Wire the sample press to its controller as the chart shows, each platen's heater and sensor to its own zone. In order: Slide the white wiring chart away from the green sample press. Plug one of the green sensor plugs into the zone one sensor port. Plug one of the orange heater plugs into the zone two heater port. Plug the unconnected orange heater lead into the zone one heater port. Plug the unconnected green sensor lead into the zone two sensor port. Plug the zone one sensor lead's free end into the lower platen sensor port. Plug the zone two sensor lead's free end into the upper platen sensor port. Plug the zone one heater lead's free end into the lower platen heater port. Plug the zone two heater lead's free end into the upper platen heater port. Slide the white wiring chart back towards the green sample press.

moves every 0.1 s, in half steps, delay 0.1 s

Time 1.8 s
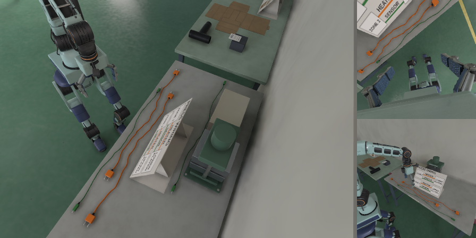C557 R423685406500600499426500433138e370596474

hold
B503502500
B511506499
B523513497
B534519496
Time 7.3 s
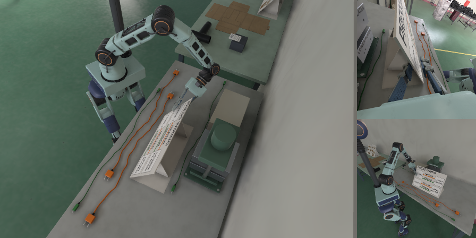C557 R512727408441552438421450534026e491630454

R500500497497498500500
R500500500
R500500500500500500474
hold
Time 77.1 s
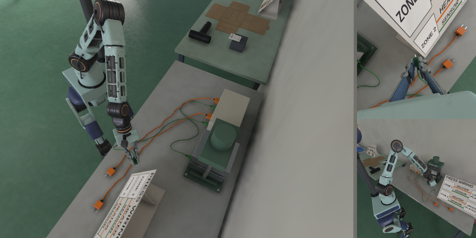C557 R468734344521591464414500449013e443613435

R615474544500456500500
R615476541501456499500
R616476540501456499500
R614478536501460499500e521516503
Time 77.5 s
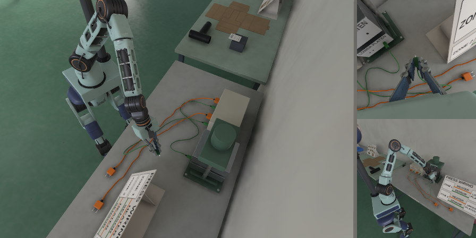C557 R493729353531591472435499424013e445613438

R611480527501464499500e530524500
R598490512500474500500
R582496497500484497500
R559500489500492497500
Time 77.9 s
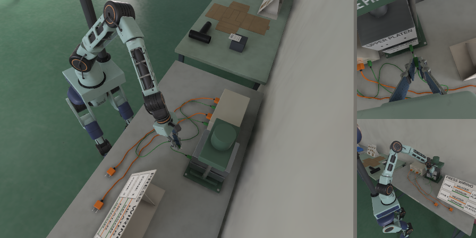C557 R516726358536591481454499411013e453620437

R538500486
R517502491
hold
hold
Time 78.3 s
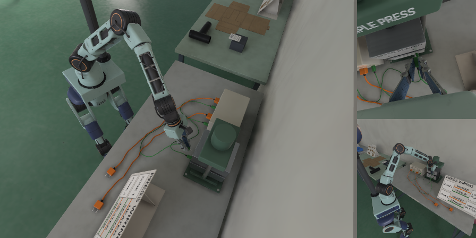C557 R523726356537591482456500410013e455623435

hold
R500500500
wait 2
R506498497500498500500
R513496495499498499500
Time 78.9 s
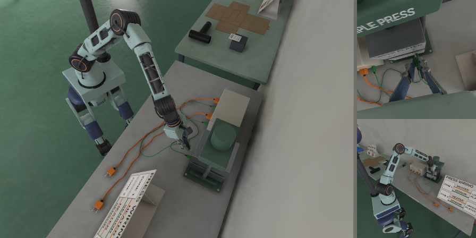C557 R523726355537591482456500410013e455623435

R517498494
R518500492
R519500491
R519500491
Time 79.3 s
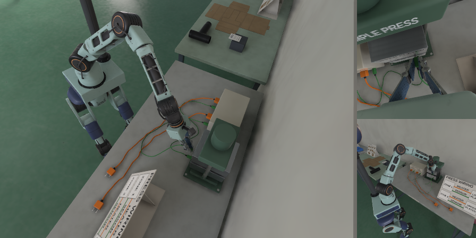C557 R527726354537591482457500410013e457626434

R521496489
R522498491
R521498489498500496500
R514498494
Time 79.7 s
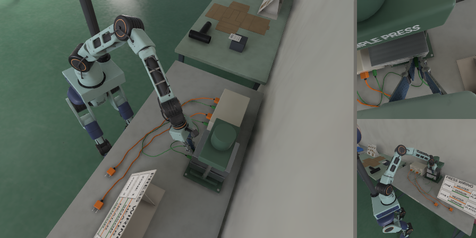C557 R529726353537591482457500410013e459627432

R506498497
R499498501
R496496502
R494496503
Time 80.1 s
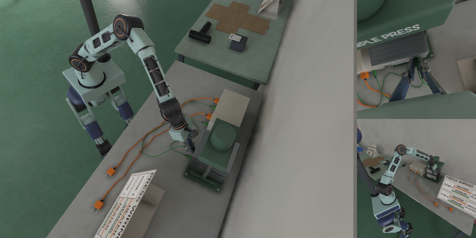C557 R529726353538591481457500410013e458626433

hold
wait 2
R499498501
hold
hold
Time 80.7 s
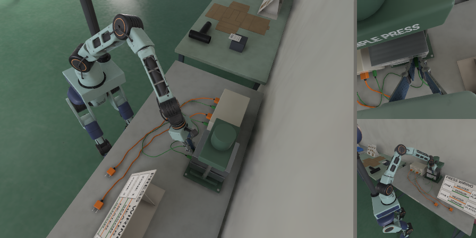C557 R529726353538590481457500410013e458626433

hold
R500500500
hold
hold
hold
